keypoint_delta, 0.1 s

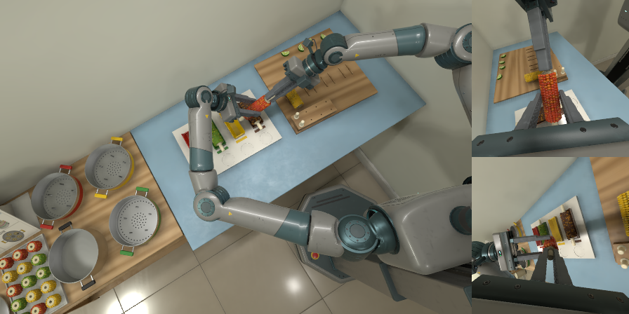R 71 853 450, -68 71 -20, 73 68 -7, 14. L 11 902 434, 68 71 19, 27 0 -96, 45. Base. Camera 1086, -7 96 26, 100 7 0

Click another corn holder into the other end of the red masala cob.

R502498501510510499490491501 L500500500497499512503499489 B500500500
